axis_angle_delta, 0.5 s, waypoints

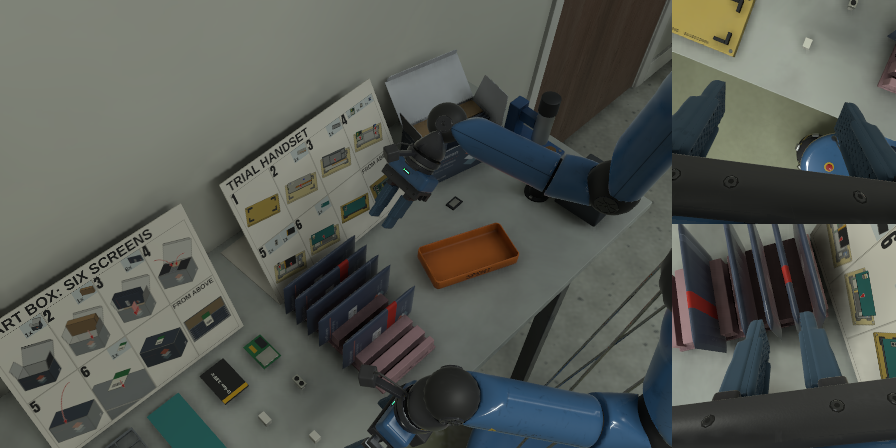R 534 -153 188, 35 56 -75, 85 -53 0, 28. L 419 292 230, 47 0 -88, -26 -96 -14, 94. Base. Camera 311 774 1390, 20 -58 -79, -94 -33 0

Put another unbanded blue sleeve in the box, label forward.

right position: 2.5 16.4 -2.1; rotation: 0.11 -0.13 0.99 4.1
left position: 0.0 0.0 0.0
base: 0.0 0.0 0.0
